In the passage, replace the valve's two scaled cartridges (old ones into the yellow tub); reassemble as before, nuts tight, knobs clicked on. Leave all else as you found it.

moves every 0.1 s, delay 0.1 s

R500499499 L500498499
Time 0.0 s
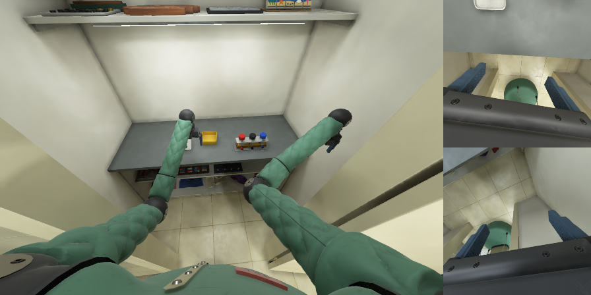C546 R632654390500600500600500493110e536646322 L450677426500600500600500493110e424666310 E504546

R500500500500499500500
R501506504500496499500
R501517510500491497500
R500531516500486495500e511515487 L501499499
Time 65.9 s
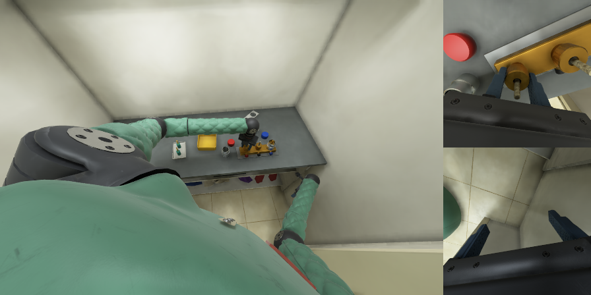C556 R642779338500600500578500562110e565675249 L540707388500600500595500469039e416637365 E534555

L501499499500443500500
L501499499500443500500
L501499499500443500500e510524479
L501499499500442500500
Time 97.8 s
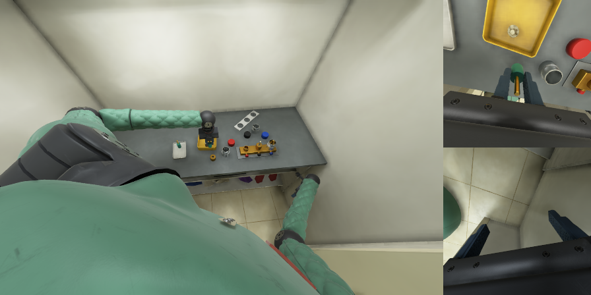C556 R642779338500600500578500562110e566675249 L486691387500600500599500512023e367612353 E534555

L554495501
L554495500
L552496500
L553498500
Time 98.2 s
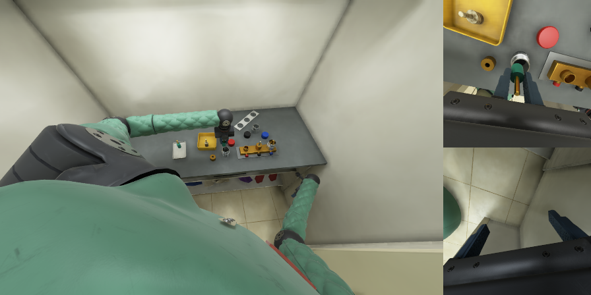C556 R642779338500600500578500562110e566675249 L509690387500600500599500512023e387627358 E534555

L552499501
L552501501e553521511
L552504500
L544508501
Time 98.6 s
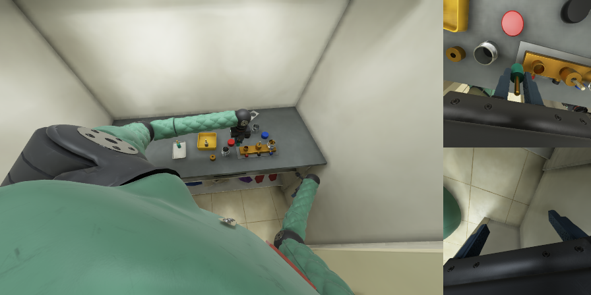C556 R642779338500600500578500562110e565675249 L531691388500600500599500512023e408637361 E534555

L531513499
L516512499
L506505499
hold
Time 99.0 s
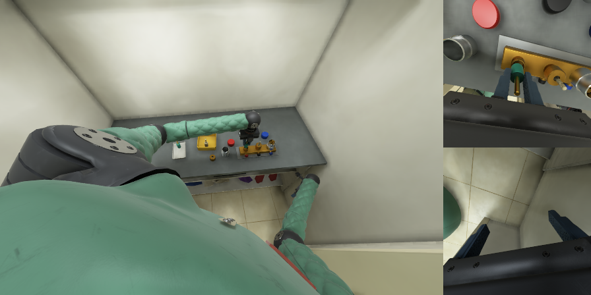C556 R641779338500600500578500562110e564675248 L539696389500600500599500512023e416641361 E534555

hold
hold
L501501499
L500505499
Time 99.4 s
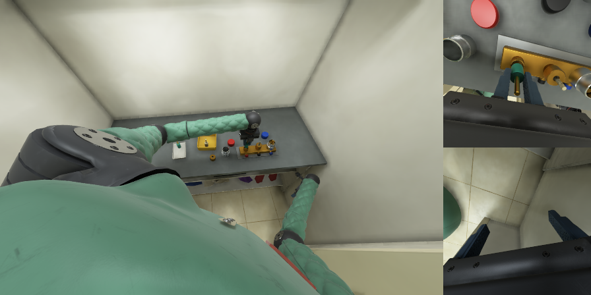C556 R642779338500600500578500562110e565675249 L540697389500600500599500512023e417641361 E534555

L500508498
L500508498
L500505498
hold
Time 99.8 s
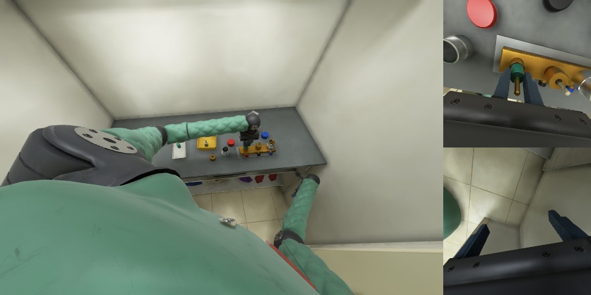C556 R641779338500600500578500562110e565675249 L540700389500600500599500512023e417642360 E534555

hold
L500503499
L500507499
L500509498
L500510498
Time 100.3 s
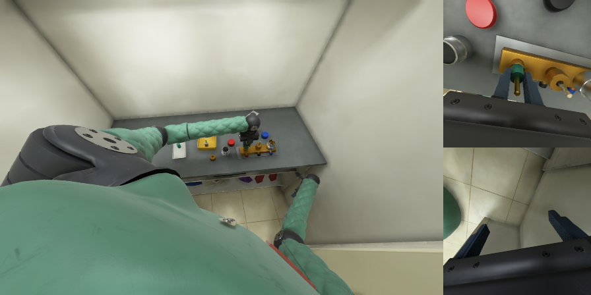C556 R641779338500600500578500562110e565675249 L540701389500600500599500512023e417643360 E534555

L500511498
L500511498
hold
hold
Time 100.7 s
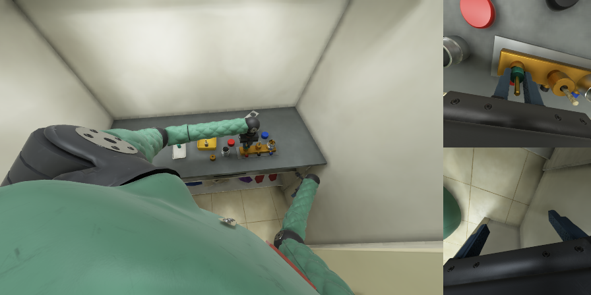C556 R642779338500600500578500562110e565675249 L540705389500600501599500512023e417644359 E534555

L500500498
L500498498
L500497498
hold
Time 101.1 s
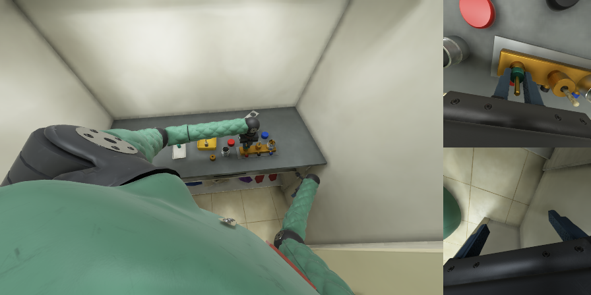C556 R642779338500600500578500562110e565675249 L540705389500600501599500512023e417644359 E534555

hold
L500497498500500500531
hold
hold
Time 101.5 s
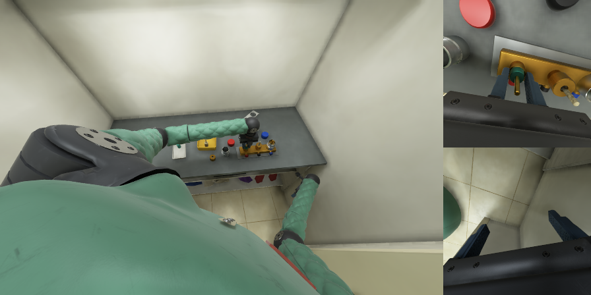C556 R641779338500600500578500562110e565675248 L540705388500600501599500512051e417644359 E534555

hold
L500491500500498500500
L500477500500493500500
L496465498500490500500e499494506
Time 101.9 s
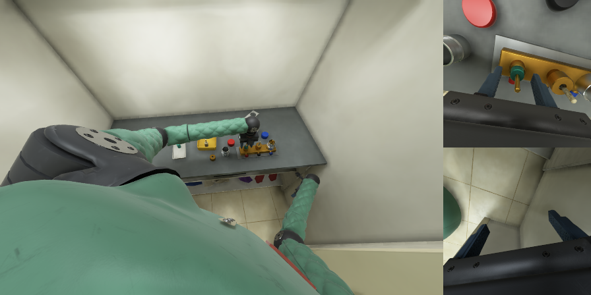C556 R641779338500600500578500562110e565675249 L540701389500600501599500516054e417643359 E534555

L489461495500489500500e492491506
L477467493500488500500
L463481489499488500500
L454494488500488500500
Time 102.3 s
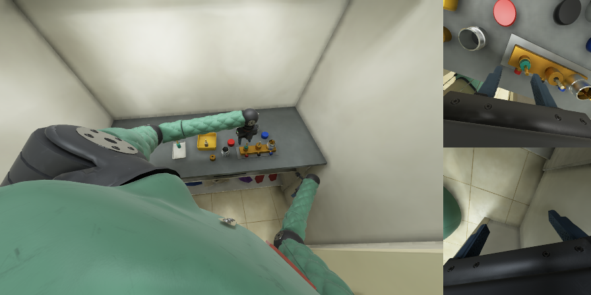C556 R641779338500600500578500562110e564675249 L530688386500600500594500533054e407639359 E534555

L452504487500488501500
L453509487500489501500
L454513488500489500500
L456516489500489500500
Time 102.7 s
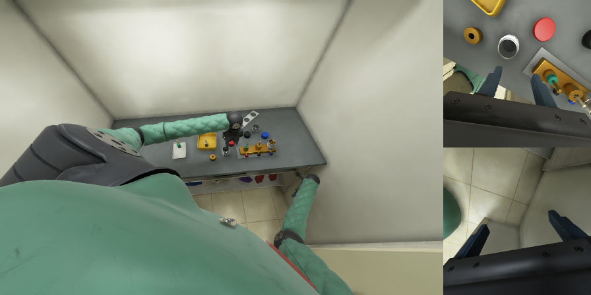C556 R642779338500600500578500562110e566675249 L510692382500600500587500549054e388635352 E534555

L457518489500488500500e464486485
L457520488500488500500
L457522488500488500500
L465522490500489501500
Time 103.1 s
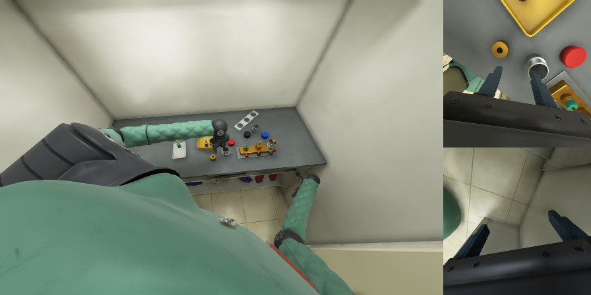C556 R642779338500600500578500562110e566675249 L494699378500600500579500562054e375629346 E534555

L475520493500489501500
L485514495500491500500
L494506498
hold
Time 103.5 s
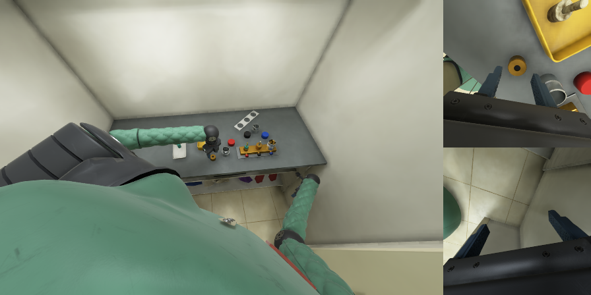C556 R642779338500600500578500562110e566675249 L484707376500600500569500572054e367626340 E534555

hold
L501498498
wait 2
L501498498
hold
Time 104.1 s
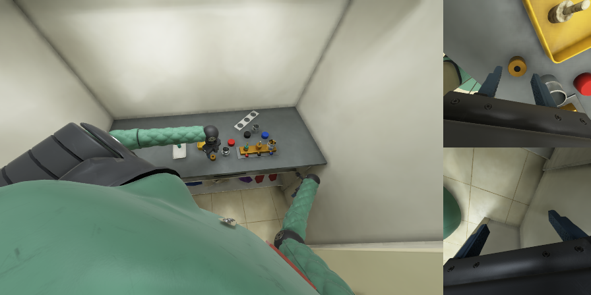C556 R642779338500600500578500562110e566675249 L484707376500600500569500572054e366626340 E534555

hold
hold
L500513499
L500527499
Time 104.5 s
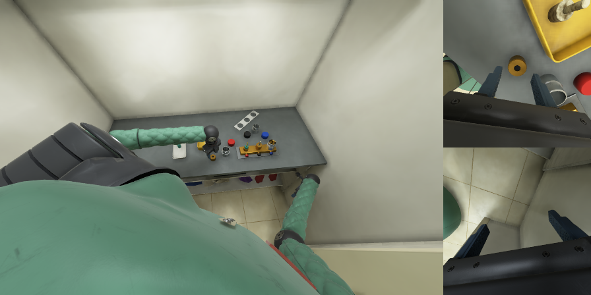C556 R642779338500600500578500562110e566675249 L485709376500600500569500572054e367627340 E534555

L500529498
L499521499
L500512499
hold
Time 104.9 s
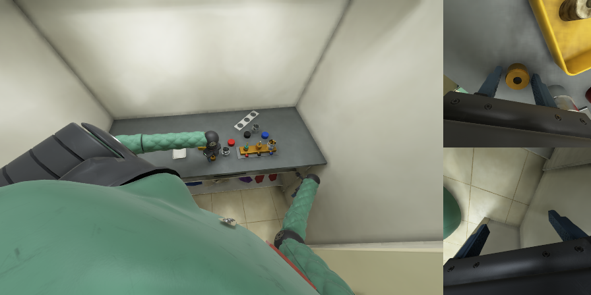C556 R642779338500600500578500562110e566675249 L485719375500600500569500572054e369632337 E534555

hold
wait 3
L499499499
hold
L500498499
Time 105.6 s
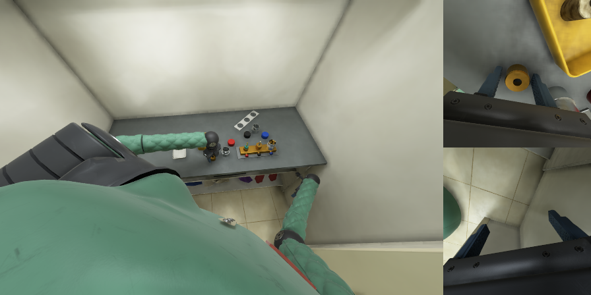C556 R642779338500600500578500562110e566675249 L484719376500600500569500572054e369632337 E534555

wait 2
L500499499500500500460
L500499499500500500460
L500498499500500500460
L500498499
L500498499500500500461
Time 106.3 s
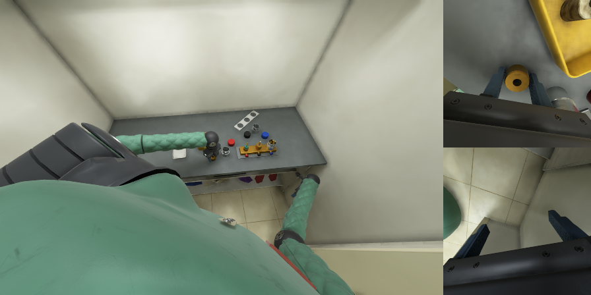C556 R642779338500600500578500562110e566675249 L484719376500600500569500572039e369632337 E534555

hold
L501496499500499500500
L502481499500497500500e501495506
L506465500500494500500e501493509
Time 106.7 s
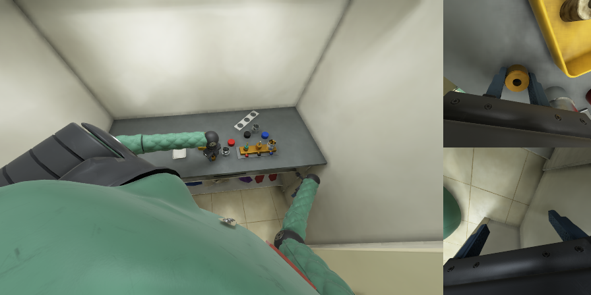C556 R642779338500600500578500562110e566675249 L485717376500600500568500574039e369631338 E534555

L518456503501493500500e511500511
L531457505500492501500e524512513
L540459508500492501500
L544464510500492500500
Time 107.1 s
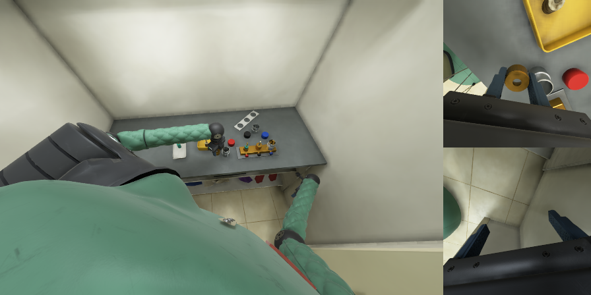C556 R642779338500600500578500562110e566675249 L496700379499600500559500581039e376634343 E534555

L547469510500493500500
L549471510500493500500
L549475510500492500500
L551477511501492500500
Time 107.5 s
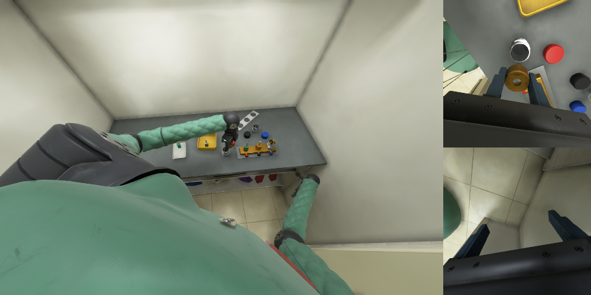C556 R642779338500600500578500562110e565675249 L516688383499600499549501587039e396643348 E534555

L552483511501493500500e558516516
L551490510501493500500e556513513
L540505508500493500500e544512505
L526518505500492499500e531512498
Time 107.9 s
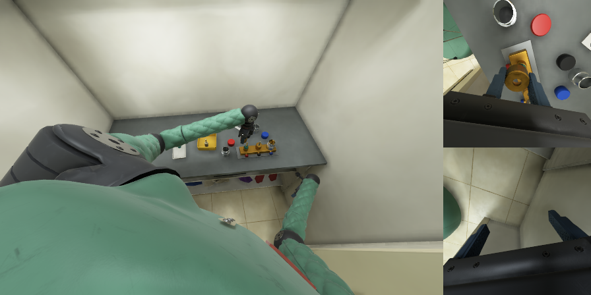C556 R641779338500600500578500562110e565675249 L536685388499600500540501592039e417649353 E534555

L511525501501492499500e516512493
L503524499501493500500e508509492
L499515498
L500504499
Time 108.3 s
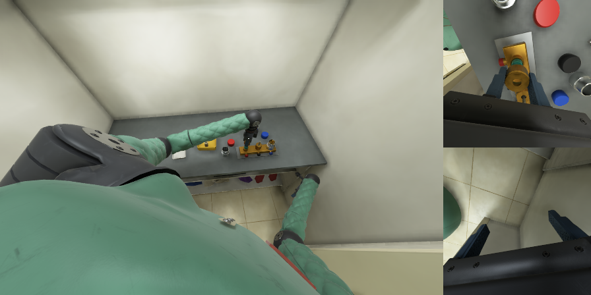C556 R641779338500600500578500562110e565675249 L539695389499600500531500595039e421653350 E534555

hold
hold
L500501498500499500500
L500504498
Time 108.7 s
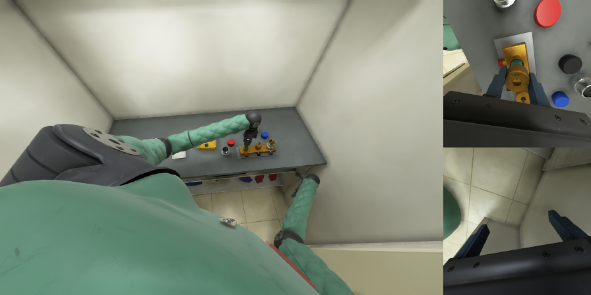C556 R641779338500600500578500562110e565675249 L540695389499600500530500595039e421653349 E534555

L500507499
L500508499
L500505498
hold
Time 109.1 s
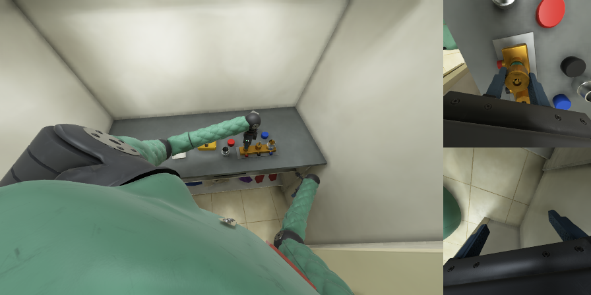C556 R641779338500600500578500562110e565675249 L540699389499600500530500595039e421654348 E534555

hold
L500503499
L500508499
L500511499
L500510499
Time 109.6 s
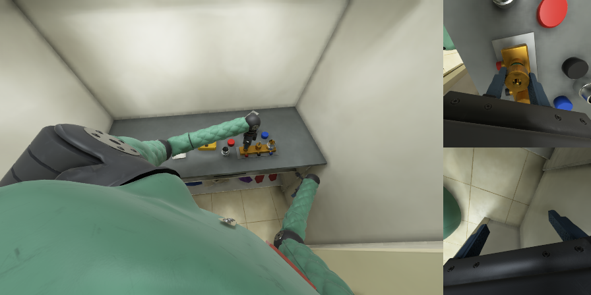C556 R641779338500600500578500562110e565675249 L540702389499600500530500595039e421655347 E534555

L500509498
L500506498500504500500
L500502499500522500500
L500500499500541500500e496480524
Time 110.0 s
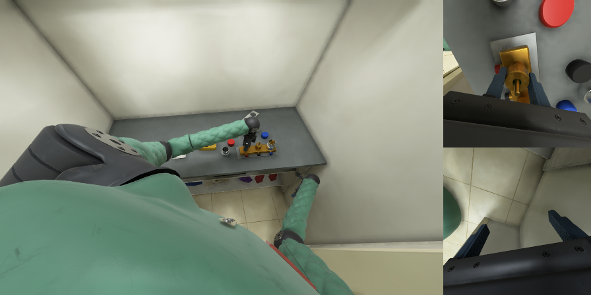C556 R641779338500600500578500562110e565675249 L540705389499600500536500593039e420654348 E534555

L500500499500550500500
L500498499500552500500
L501497498500553500500
L501497498500552500500e500477523
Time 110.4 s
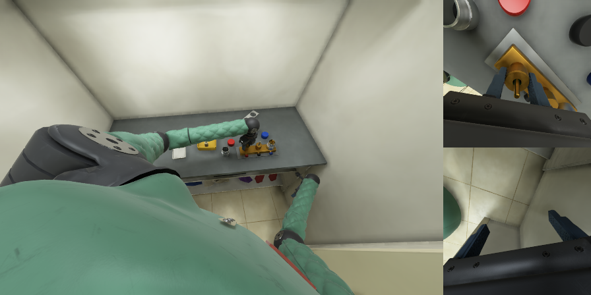C556 R641779338500600500578500562110e565675249 L540706389500600501589500546039e417644358 E534555

L501497498500553500500
L501497498500552500500
L501497498500552500500
L501497498500553500500
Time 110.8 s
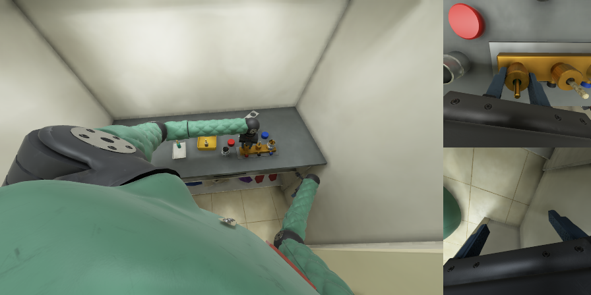C556 R642779338500600500578500562110e565675248 L540706389500600501596500470039e416635366 E534555

L501497499500553500500e505479519
L501497499500552500500
L500497499500553500500
L500497499500553501500
